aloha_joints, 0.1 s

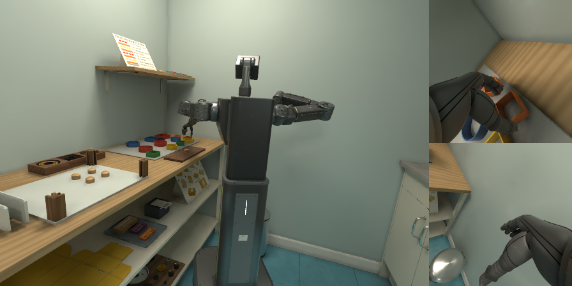R joints 143 84 -122 138 79 -78 54, 406 -288 226, 0 0 -100, 100 0 0, 81, tips 13 -10 103, 18 89 104, 3 90 105, -11 90 102, -24 88 86. L joints 89 23 -107 48 62 -69 84, 712 276 54, 0 1 -100, -67 -75 -1, 62, tips 13 -2 105, 20 -76 106, 5 -77 105, -9 -34 55, -18 -33 50. Torso joints 726. Base. Camera -1152 317 406, 97 -14 -22, -13 -99 6
[1.555, 0.396, -1.867, 0.842, 1.089, -1.202, 1.474, 0.77, 0.013, -0.002, 0.105, 0.020, -0.076, 0.106, 0.005, -0.077, 0.105, -0.009, -0.034, 0.055, -0.018, -0.033, 0.050, 2.494, 1.472, -2.124, 2.404, 1.381, -1.365, 0.945, 1.00, 0.013, -0.010, 0.103, 0.018, 0.089, 0.104, 0.003, 0.090, 0.105, -0.011, 0.090, 0.102, -0.024, 0.088, 0.086, 0.726, 0.000, 0.000, 0.000]

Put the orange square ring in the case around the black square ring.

[1.529, 0.388, -1.868, 0.827, 1.075, -1.182, 1.486, 0.77, 0.013, -0.002, 0.105, 0.020, -0.076, 0.105, 0.005, -0.077, 0.105, -0.009, -0.034, 0.055, -0.018, -0.033, 0.050, 2.495, 1.473, -2.123, 2.405, 1.382, -1.366, 0.945, 1.00, 0.013, -0.010, 0.103, 0.018, 0.089, 0.104, 0.003, 0.090, 0.105, -0.011, 0.090, 0.102, -0.024, 0.088, 0.086, 0.726, 0.000, 0.000, 0.000]
